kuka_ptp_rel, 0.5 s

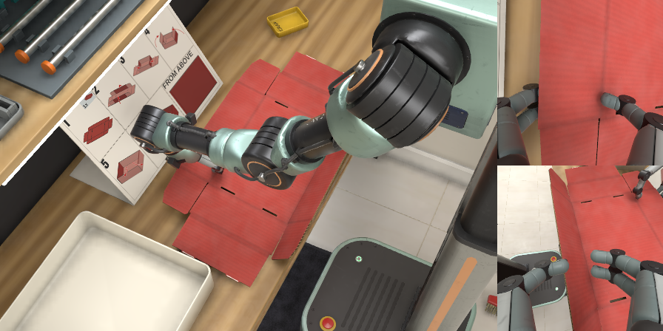R joints -42 -4 116 44 -65 -14, 236 -68 98, 25 66 -71, 97 -16 19, 27, tips 0 -23 129, 12 21 130, -12 21 131. L joints 29 -5 45 16 -84 3, 500 110 40, -19 -34 -92, -98 -2 21, 53, tips 0 35 133, 12 -35 134, -12 -35 134. Torso joints 889. Base. Camera -25 732 1202, 31 -48 -82, -88 -47 -5

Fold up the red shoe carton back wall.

R: PTP_REL {A1 17.46, A2 1.46, A3 -16.56, A4 0.22, A5 -0.12, A6 2.53}
R: GRIP(26.2)
L: PTP_REL {A1 -0.34, A2 -0.01, A3 0.63, A4 -0.03, A5 -0.22, A6 0.04}
L: GRIP(52.7)
